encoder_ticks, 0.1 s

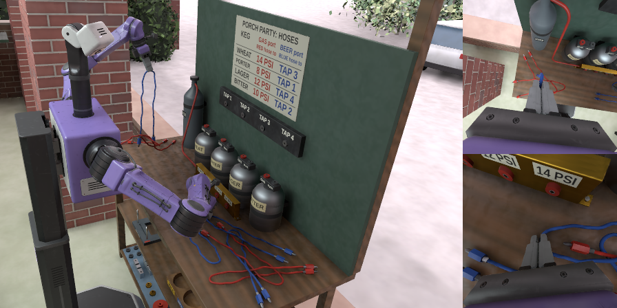R joints 59 55 92 116 30 67 20, 478 -147 22, 36 22 -91, 51 -86 0, 6. L joints 157 77 59 88 50 134 -40, 461 500 472, 34 0 -94, 0 -100 0, 6. Torso joints 758. Base. Camera -166 -1292 984, 48 75 -45, 86 -50 8
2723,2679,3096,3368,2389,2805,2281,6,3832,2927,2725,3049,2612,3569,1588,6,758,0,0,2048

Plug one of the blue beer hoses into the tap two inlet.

2721,2678,3094,3367,2386,2803,2285,31,3832,2926,2725,3048,2612,3570,1588,0,758,0,0,2048
